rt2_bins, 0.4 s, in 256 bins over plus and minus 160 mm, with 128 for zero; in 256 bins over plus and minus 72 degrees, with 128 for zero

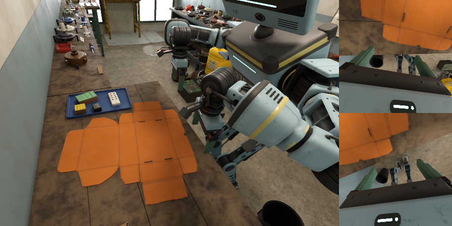R 437 -88 149, 0 9 -100, -6 -99 -9, 110. L 463 257 150, 0 -9 -100, -6 -99 9, 110. Base. Camera 700 613 574, -25 -73 -64, -96 26 7

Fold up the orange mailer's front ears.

0 128 128 128 128 128 128 0 128 128 128 128 128 128 0 151 156 131
